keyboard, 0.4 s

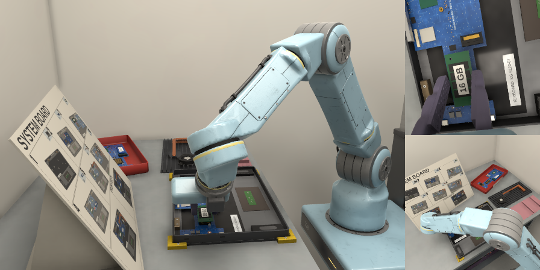R 13 358 661, -4 85 52, 100 0 8, 29. Camera 1257, 0 29 96, 100 2 0

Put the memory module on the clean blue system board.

> f9 x10
